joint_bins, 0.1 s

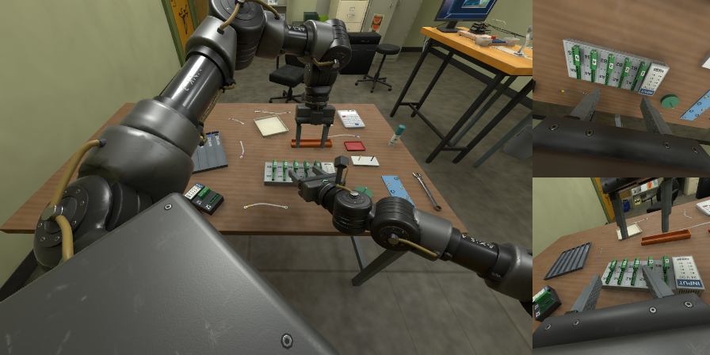R joints 76 0 -100 102 -6 -41 -87, 485 245 122, 44 83 -34, 86 -49 -10, 70. L joints 113 26 -126 70 -76 43 -9, 585 294 145, -20 -17 -97, 65 -76 0, 70. Torso joints 675. Camera 108 54 549, 49 45 -74, 68 -74 0

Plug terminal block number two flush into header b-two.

128 128 128 128 128 128 128 163 128 128 129 129 128 127 129 163 128
